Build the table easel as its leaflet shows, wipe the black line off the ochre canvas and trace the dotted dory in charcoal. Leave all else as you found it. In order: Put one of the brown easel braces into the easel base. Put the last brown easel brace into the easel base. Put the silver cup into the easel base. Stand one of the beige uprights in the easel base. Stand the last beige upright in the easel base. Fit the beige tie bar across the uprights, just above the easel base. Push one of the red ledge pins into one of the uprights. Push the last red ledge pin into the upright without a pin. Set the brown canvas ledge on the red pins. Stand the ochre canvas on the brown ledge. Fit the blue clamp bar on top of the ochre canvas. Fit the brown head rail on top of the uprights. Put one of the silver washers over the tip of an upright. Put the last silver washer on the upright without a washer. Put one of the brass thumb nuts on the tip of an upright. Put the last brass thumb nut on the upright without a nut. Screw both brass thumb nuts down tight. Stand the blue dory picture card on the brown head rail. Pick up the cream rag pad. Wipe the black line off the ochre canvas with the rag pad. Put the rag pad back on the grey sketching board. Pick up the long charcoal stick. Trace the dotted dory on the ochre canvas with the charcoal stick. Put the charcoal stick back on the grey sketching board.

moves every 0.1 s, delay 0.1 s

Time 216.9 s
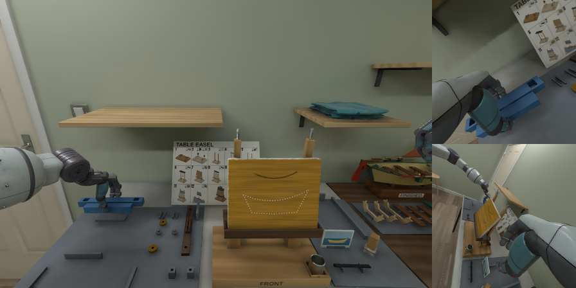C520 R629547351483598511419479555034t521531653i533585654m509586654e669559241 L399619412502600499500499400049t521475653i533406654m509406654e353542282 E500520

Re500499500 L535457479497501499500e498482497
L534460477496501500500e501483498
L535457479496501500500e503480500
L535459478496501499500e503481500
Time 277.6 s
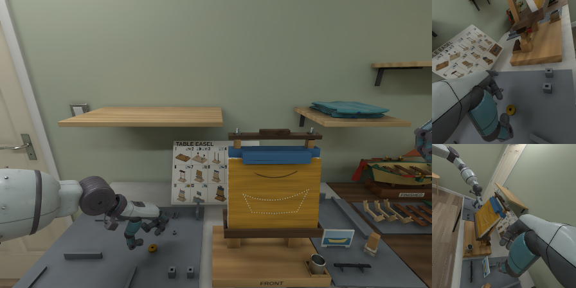C520 R628547352483598512419479555034t521531653i533585654m509586654e669559241 L444635379500600500430500429023t524472633i525411635m509446592e353544281 E500520

L500500500
hold
hold
hold
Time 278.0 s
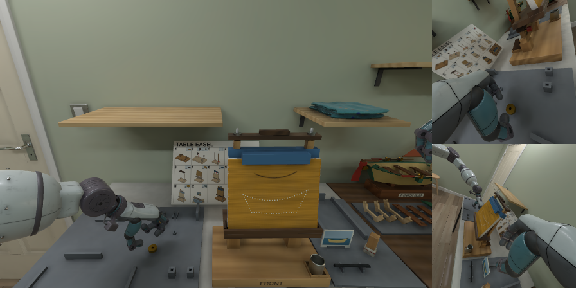C520 R628547351483598512419479555034t521531653i533585654m509586654e669559241 L444634379500600500430500429023t524472633i525411635m509446592e352543282 E500520

hold
hold
L502509500499500500500
L503518499
L504521499499500499500
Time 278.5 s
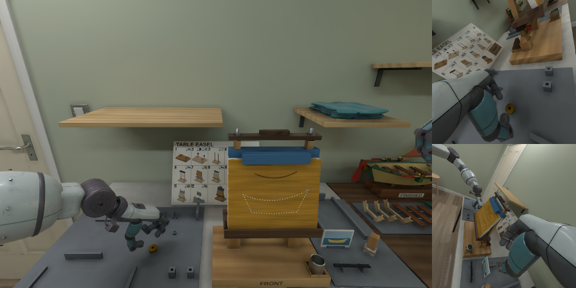C520 R628547352483598512419479555034t521531653i533585654m509586654e669559241 L445638379500600499430499429023t524472633i525411635m509446592e353545283 E500520

L503517500
L501513500
L500510499
L500510499500499500500
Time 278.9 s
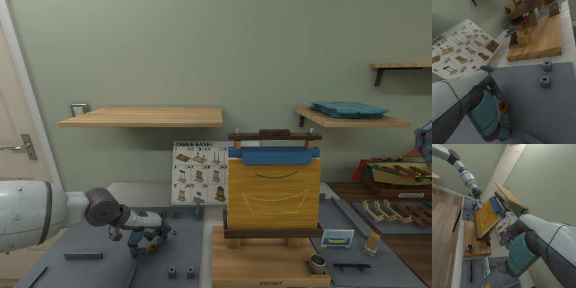C520 R628547352483598511419479555034t521531653i533585654m509586654e669559241 L445644379501600499430500429023t524472633i525411635m509446592e354548284 E500520

L500510500e502500502
hold
hold
hold
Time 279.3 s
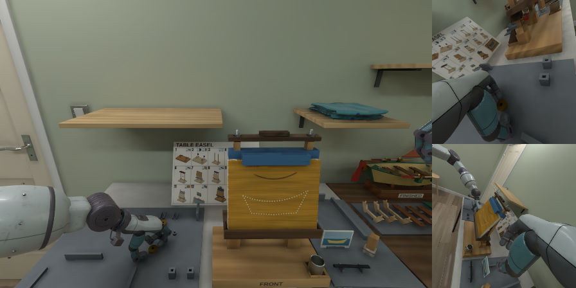C520 R629548352483598512419479555034t521531653i533585654m509586654e669559241 L445647379501600499430500428023t524472633i525412635m509446592e355549285 E500520

L500502500
hold
Li500499501
Lt500498500i500501501
Lt500495500i500504501
hold
Li500505500
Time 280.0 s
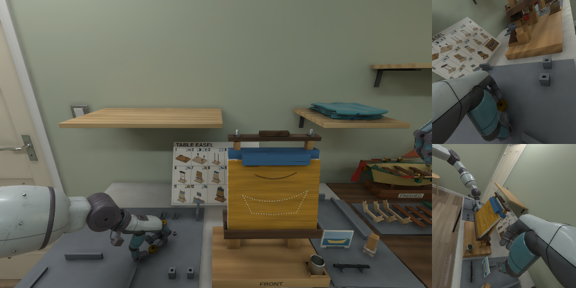C520 R628548352483598512419479555034t521531653i533585654m509586654e669559241 L446647379501600499430500428018t524469633i525414635m509446592e355549285 E500520

Lt500498500i500505500
Li500505500
Lt500498500i500505500
Lt500498500i500505500
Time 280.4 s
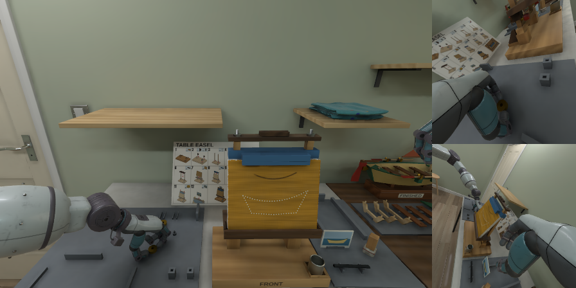C520 R628548352483598512419479555034t521531653i533585654m509586654e669559241 L446647379501600499430500428014t524466633i526418635m509446592e355549285 E500520

Lt500502500i500501500
Lt500500499i500501499m500500499
Lt500498499i500502499m500501496
hold
Li500503500m500500496
Lm500500496
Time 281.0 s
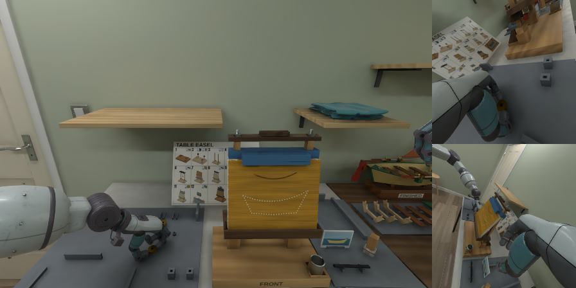C520 R628547352483598512419479555034t521531653i533585654m509586654e669559241 L445647379501600499430500428013t524466633i526419634m509447589e355549285 E500520

Lt500498499m500500496
Lt500497499m500500496
Li500503499m500500496
L500501499m500499497
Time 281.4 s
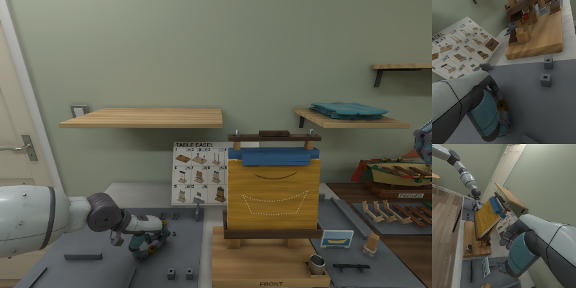C520 R628547352483598512419479555034t521531653i533585654m509586654e669559241 L445647379501600499430500428012t524466633i526419635m509447584e355549285 E500520

L500496499
L500490500i500503500m500498498
L500482501
L501477500
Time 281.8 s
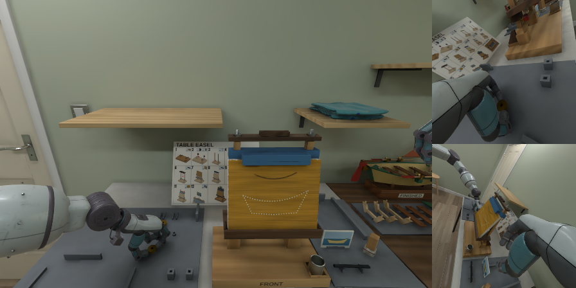C520 R628547352483598511419479555034t521531653i533585654m509586654e669559241 L445644379501600499430500428013t524465633i526419635m509445581e354547284 E500520

L504472498
L510468494e498485497
L521464489501501499500e500483499
L530463484501502499500e501483500
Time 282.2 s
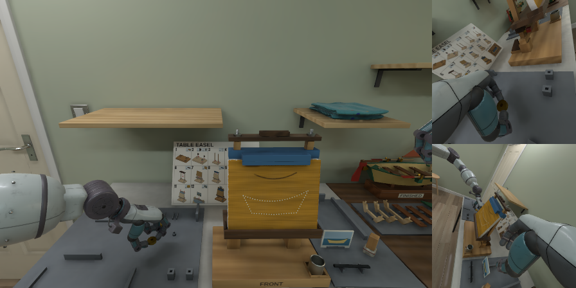C520 R628547352483598511419479555034t521531653i533585654m509586654e669559241 L448632377501600499430500428013t524465633i526419635m509444581e353541282 E500520

Re500498499 L535462481501502499500e502483503
L537462480501501499500e505481503
L537463479501501498500
L536465479501501499500
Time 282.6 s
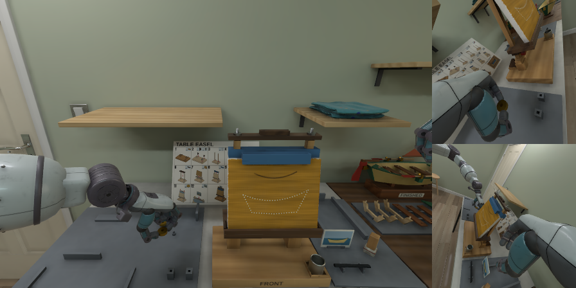C520 R629547352483598512419479555034t521531653i533585654m509586654e669559241 L463616370502600502429503430013t524465633i526419635m509444581e355534283 E500520

L537463481501502499500
L537462482501502499500e512480509
L537462482501501499500e514478510
L537460483501501499500e515477510
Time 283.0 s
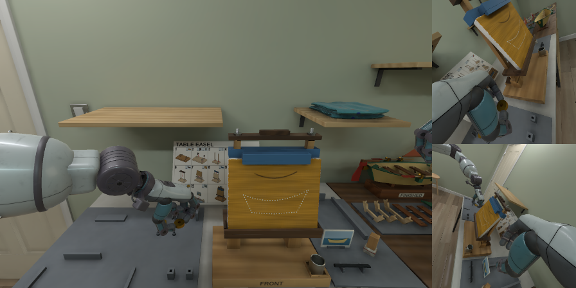C520 R628547351483598511419479555034t521531653i533585654m509586654e669559241 L477601361504600503428505431013t524465633i526419635m509444581e359526286 E500520

L537460485501501499500e517476511
L536461487501501500500
L537459488502501501500
L537459489502501501500
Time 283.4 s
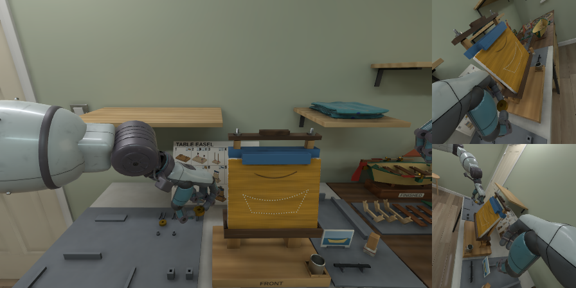C520 R628547352483598511419479555034t521531653i533585654m509586654e669559241 L493585356504600505427506432013t524465633i526419635m509444581e367517292 E500520

L537458490502501501500e527471512
L536458492502501502500e530467511
L536457493502501502500e532467510
L536458494502501502500e533471510
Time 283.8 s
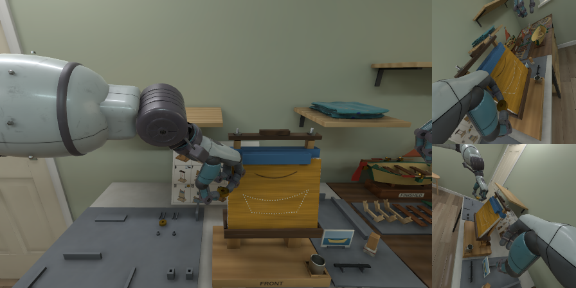C520 R628547352483598511419480555034t521531653i533585654m509586654e669559241 L507568352501600508426506433013t524465633i526419635m509444581e379504296 E500520

L537458497502501502500e536472510
L538460501e538473510
L540462506500501501500e540477511
L541465511500502501500e542481512
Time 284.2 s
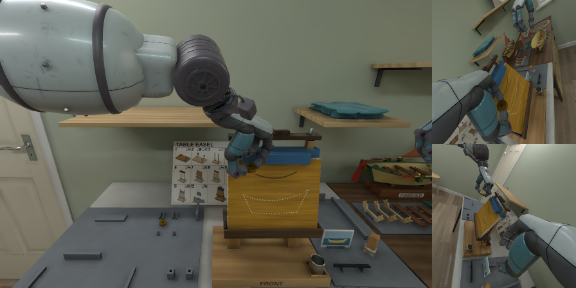C520 R628547352483598511419480555034t521531653i533585654m509586654e669559241 L523551351499599510425506434013t524465633i526419635m509444581e394493301 E500520

L542469517499502501500
L542472523499502500500
L541477528497503499500
L540480532497503499500e546502517
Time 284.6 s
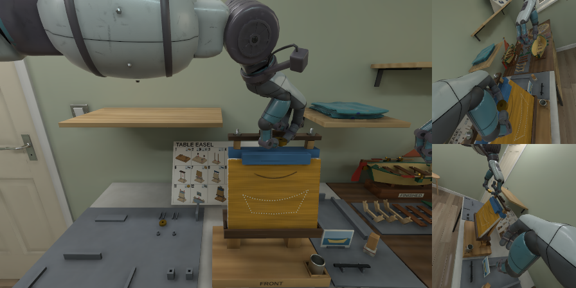C520 R628547352483598511419480555034t521531653i533585654m509586654e669559241 L540538359497600508423503437013t524465633i526419635m509444581e413491308 E500520

L540483534497503499500e549504516
L540484534497503498500t501498500i501504498e550506515
L537488533497503498500
L532493529498503499500
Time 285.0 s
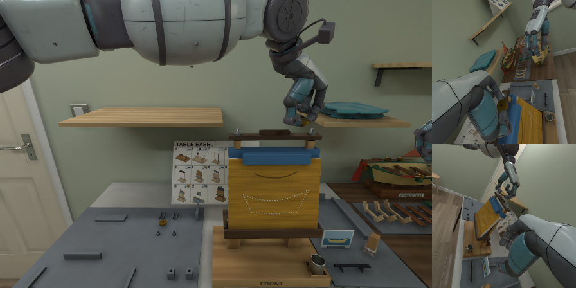C520 R628547352483598511419480555034t521531653i533585654m509586654e669559241 L557531372499600502420500440014t524466633i526419635m509444581e433493314 E500520

L521504519499501499500
L509513508
L501511502501500499500
hold
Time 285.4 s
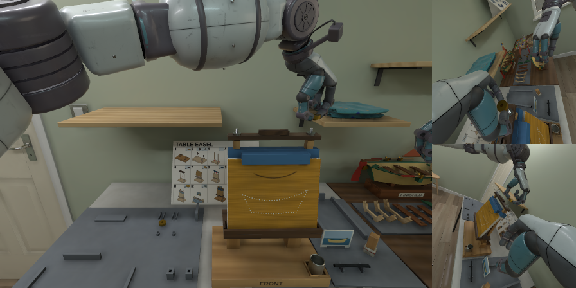C520 R628547352483598511419479555034t521531653i533585654m509586654e669559241 L564533379500600500419500442014t525466634i526420635m509444581e440497317 E500520

L499500500
L500500500
hold
hold
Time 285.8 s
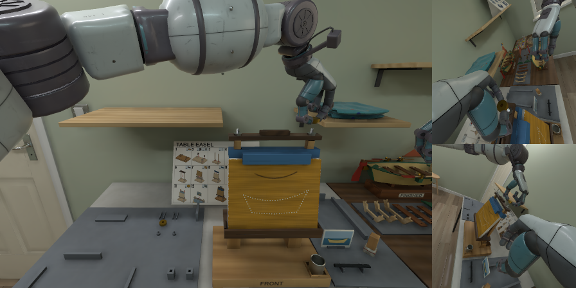C520 R628547352483598512419479555034t521531653i533585654m509586654e669559241 L564534379500600500419500442014t525466634i526420635m509444581e440498317 E500520

hold
hold
hold
hold
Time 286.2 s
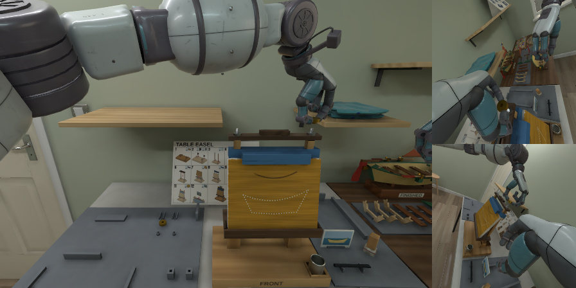C520 R628547352483598511419479555034t521531653i533585654m509586654e669559241 L564533379500600500419500442014t525466634i526420635m509444581e440498317 E500520

L500503501499500501500
L500506501
L501508501
L500507501500500501500
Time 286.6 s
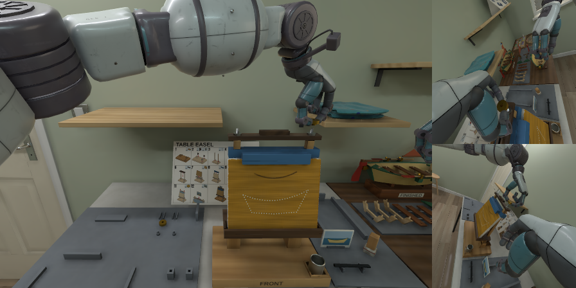C520 R628547352483598511419479555034t521531653i533585654m509586654e669559241 L564535379500600499419499442014t525466634i526420635m509444581e440499318 E500520

L500504501
L500501500
hold
hold
L500501500e501497499
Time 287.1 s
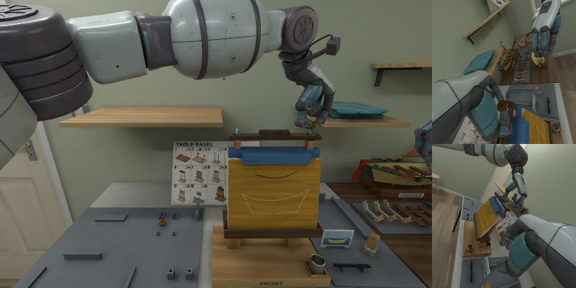C520 R628547352483598511419479555034t521531653i533585654m509586654e669559241 L564537379499600499419499442014t525466634i526420635m509444581e441499318 E500520

L500503500
L500504500
L500504500
L499504500
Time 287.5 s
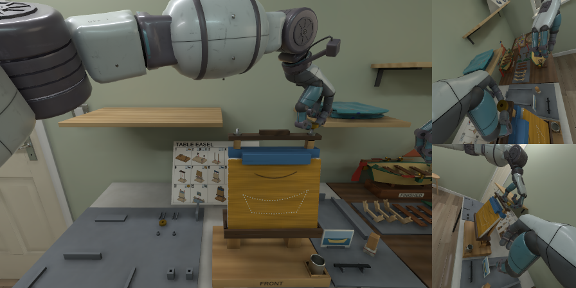C520 R628547352483598511419479555034t521531653i533585654m509586654e669559241 L564538379499600499419499442014t525466634i526420635m509444581e441499318 E500520

L499504500
L500503499
hold
hold
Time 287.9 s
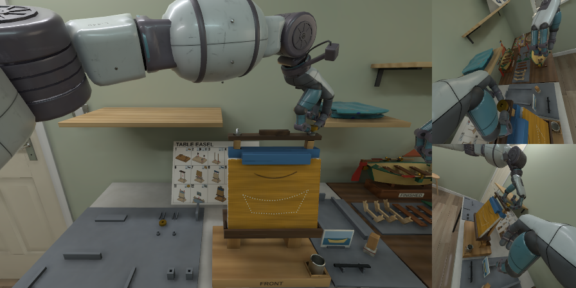C520 R628547352483598511419479555034t521531653i533585654m509586654e669559241 L564539379499600499419499442014t525466634i526420635m509444581e440499318 E500520

L500500500
Li500502499
Lt500499500i500501500
Lt500501500i500499500
hold
Lt500501500i500499500
Lt500502500i500499500
Lt500504501i500497500
Lt500505500i499494500m500501504
Lt500503500i499495500m500501507
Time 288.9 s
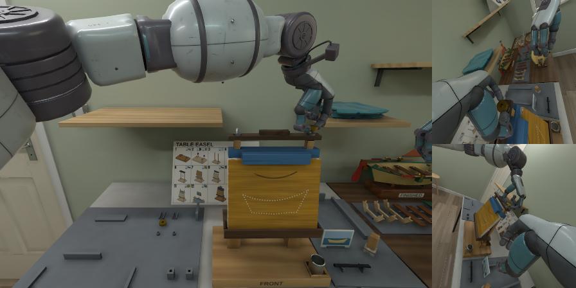C520 R628547352483598511419479555034t521531653i533585654m509586654e669559241 L564539379499600499419499442020t524471634i526415635m509445581e440499318 E500520

Lt500501499m500501509
Lm500500507
Lm500500505
Lm500500503
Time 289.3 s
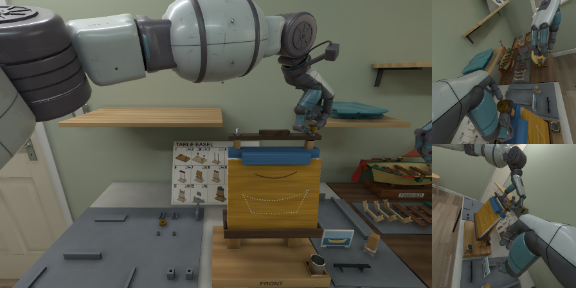C520 R628547352483598511419479555034t521531653i533585654m509586654e669559241 L564539379499600499419499442023t524472633i525412635m509446591e440499318 E500520

hold
hold
L500488500m500500501
L497477500t500501500i500499500
L487472498499501500500e494488494
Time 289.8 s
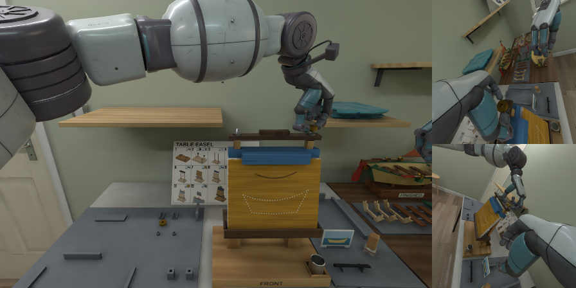C520 R628547352483598511419479555034t521531653i533585654m509586654e669559241 L564536379499600499419499442022t524472633i525412635m509446593e441498317 E500520

L473477495497502500500
L457484493496503500500
L446490492495504500500e455505496
L442494491495505499500e450507494
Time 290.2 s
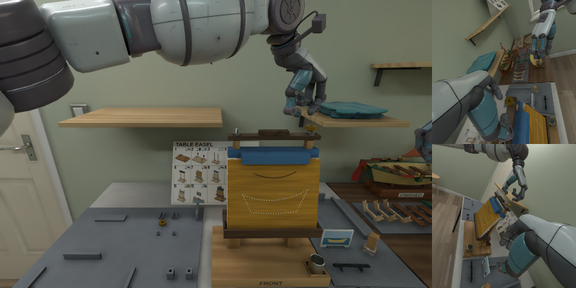C520 R628547352483598512419479555034t521531653i533585654m509586654e669559241 L551528377499600496417497445024t524473633i525411635m509446593e428497315 E500520

L442495490495505499500e451509493
L443496490495505500500e454511492
L443494490494505500500e456511490
L443496490494505500500e458512489
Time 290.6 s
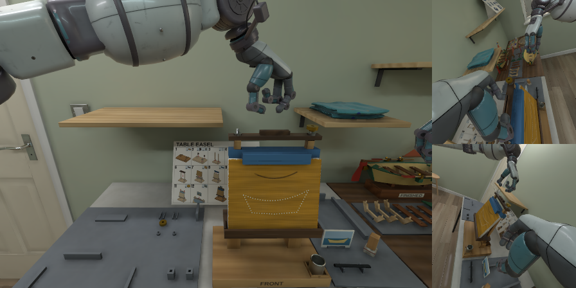C520 R628547352483598512419479555034t521531653i533585654m509586654e669559241 L528525372499600490413495451024t524473633i525411635m509446593e408501311 E500520

L443498489495504500500e458512487
L444505489497504499500e455516485
L445513487498504498500e453520483
L449526486500502497500e450525480
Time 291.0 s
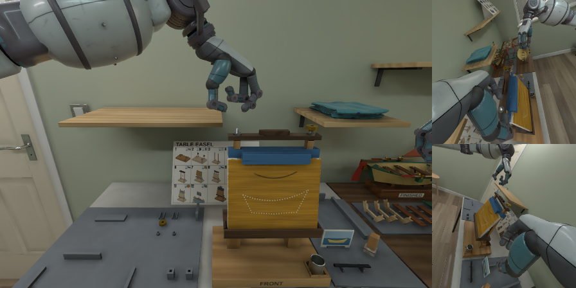C520 R628547352483598512419479555034t521531653i533585654m509586654e669559241 L505526368500599486410494456024t524473633i525411635m509446593e389507305 E500520

L455534486502501496500e450528477
L464543486504500496500e451532475
L471548486506499495500e456533475
L476552489507499495500e459534474
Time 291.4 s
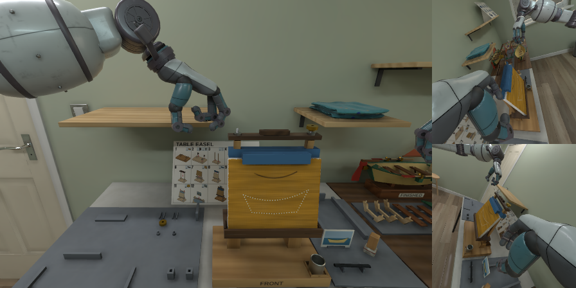C520 R628547352483598512419479555034t521531653i533585654m509586654e669559241 L489540362506599490410501457024t524473633i525411635m509446593e369519295 E500520

L478553492507499496500e465531475
L478554498506499497500e473529479
Re499502502 L478554505505500497500e478530482
L478553512503501498500e485528488
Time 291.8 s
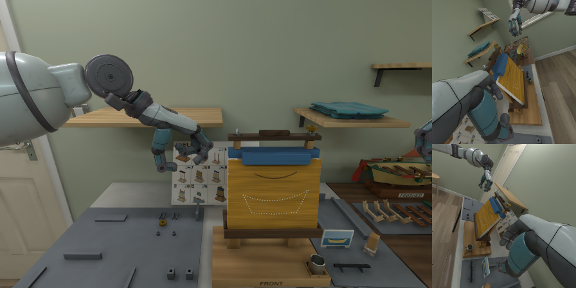C520 R628547352483598512419479555034t521531653i533585654m509586654e669559241 L479562360512599500411511456024t524473633i525411635m509446593e357532286 E500520

Re501497497 L479550518502502500500
L479549524501502501500
L480544529501503502500
L480543533500503503500
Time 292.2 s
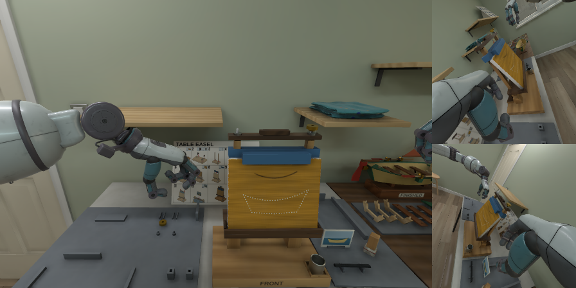C520 R629546351483598512419479555034t521531653i533585654m509586654e669558241 L471582368512599503410512459024t524473633i525411635m509446593e355542285 E500520

L481543534500503503500e511516514
L481542534500503504500e512514514
L480542534500503504500e512516513
L481541534500503504500e515517515
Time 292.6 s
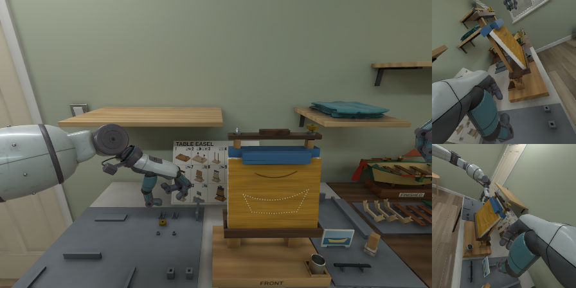C520 R628547351483598511419479555034t521531653i533585654m509586654e669558241 L462600382508600501407508464024t524473633i525411635m509446593e360549291 E500520

L480544534500503503500e517518517
L481542534500503503500
L481543534500503504500
L481541534500503504500
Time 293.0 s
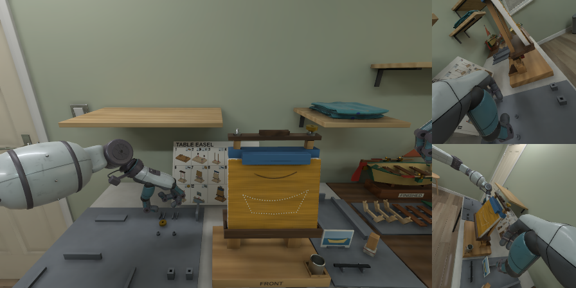C520 R628547352483598511419480555034t521531653i533585654m509586654e669558241 L454618396505600500405504468024t524473633i525411635m509446593e368558298 E500520

L482539532500503504500e525517519
L485532526500503503500e523512517
L490523519
L495512510501501502500
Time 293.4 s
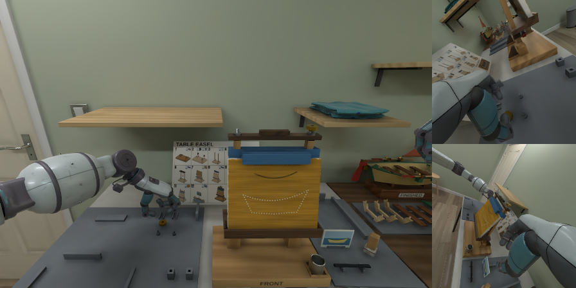C520 R628547352483598511419480555034t521531653i533585654m509586654e669558241 L447633408501600499404500473024t524473633i525411635m509446593e377564304 E500520

L498503504
hold
hold
hold
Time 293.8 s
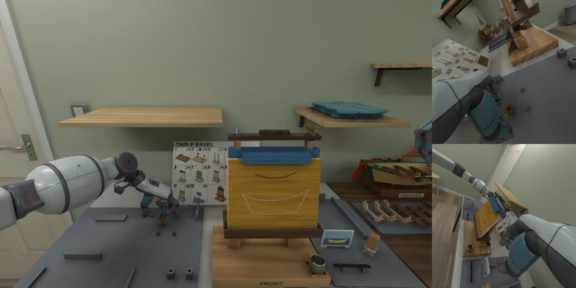C520 R628547352483598512419479555034t521531653i533585654m509586654e669559241 L446635410499600500404499473024t524473633i525411635m509446593e378565305 E500520

hold
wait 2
L500509499500500499500
L500517499499500499500
L500520499
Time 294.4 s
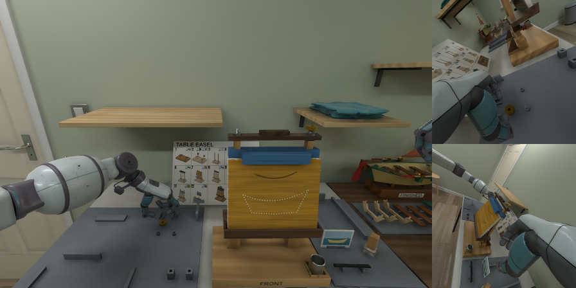C520 R628547352483598512419479555034t521531653i533585654m509586654e669559241 L446637410500600500404500473024t524473633i525411635m509446593e378567305 E500520

L501515500
L500512500
L500510499500500499500
L500510499
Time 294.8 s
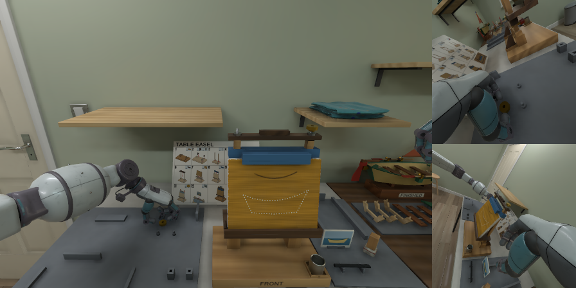C520 R628547352483598511419479555034t521531653i533585654m509586654e669559241 L446643410500600499404500473024t524473633i525411635m509446593e379570305 E500520

L500510500
Le501499501
L500502500
hold
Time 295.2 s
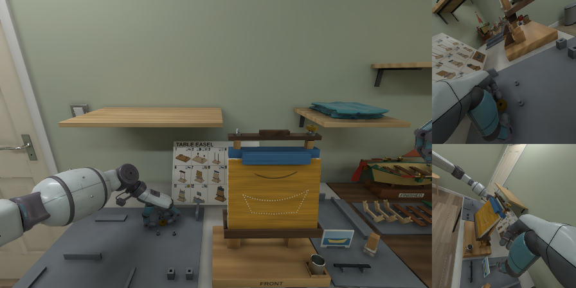C520 R628547352483598511419479555034t521531653i533585654m509586654e669559241 L447645410501600499404501473024t524473633i525412635m509446593e380570305 E500520

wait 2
L499502500
hold
L500502500
hold
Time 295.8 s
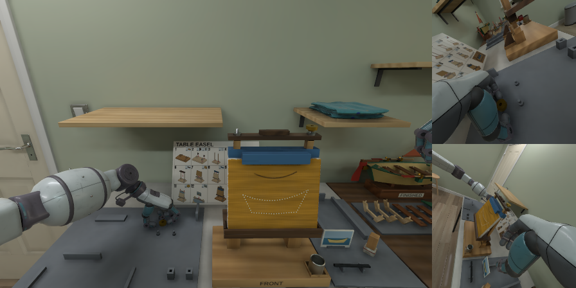C520 R628547352483598512419479555034t521531653i533585654m509586654e669559241 L447646410502600499404501473024t524473633i525412635m509446593e380570305 E500520

Li500500501
hold
Lt500498500i500501501
Lt500495500i500504501
hold
L499503500500500501500t500496500i501505500
Li501505500
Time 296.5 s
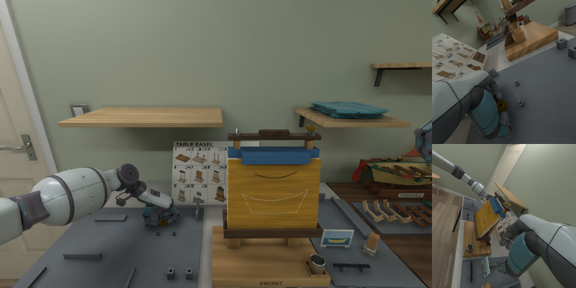C520 R628547352483598512419479555034t521531653i533585654m509586654e669559241 L447645410501600499404501473018t524468633i525414635m509446593e380570306 E500520

Li501505500
Lt500498500i501505500
Li500505500
Lt500497500
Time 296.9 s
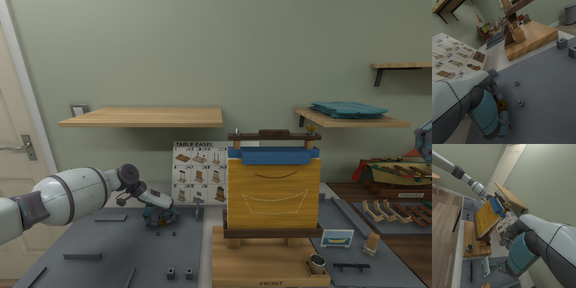C520 R628547352483598512419479555034t521531653i533585654m509586654e669559241 L447646410501600499404501473014t524466633i526418635m509446593e380570306 E500520

Li500504501
Lt500501499i500501500
Lt500499499i500502499m500500497
Li501503499m500501496
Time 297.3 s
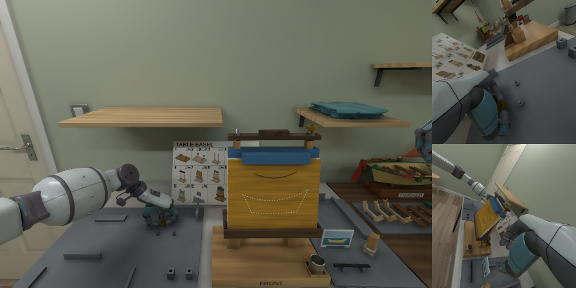C520 R628547352483598512419479555034t521531653i533585654m509586654e669559241 L447646410501600499404501473013t524466633i526419635m509446592e380570306 E500520

Lt500497499
Lm500500496
Lm500500496
Li500504499m500500496
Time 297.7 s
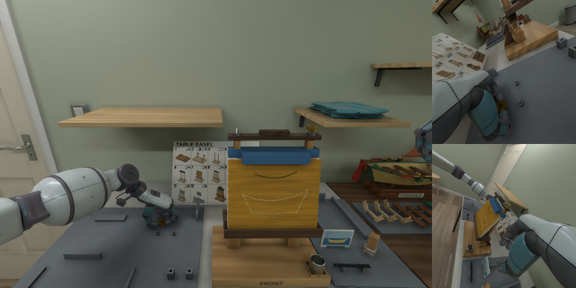C520 R628547352483598512419479555034t521531653i533585654m509586654e669559241 L447646410501600499404501473012t524465633i526420635m509446587e380570306 E500520

Lm500500496
Lm500500496
L499501500
L499496500m500499498
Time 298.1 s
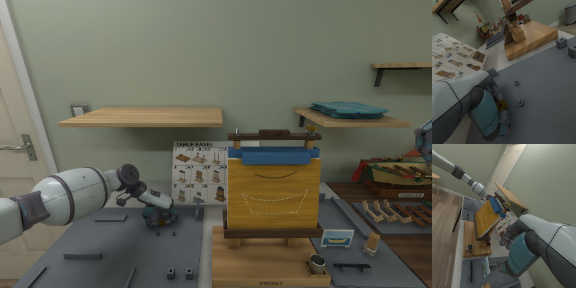C520 R628547352483598512419479555034t521531653i533585654m509586654e669559241 L447646410501600499404501473011t524465633i526420634m509446582e380570306 E500520

L499490500
L500481500
L501475499
L504469498e495483499
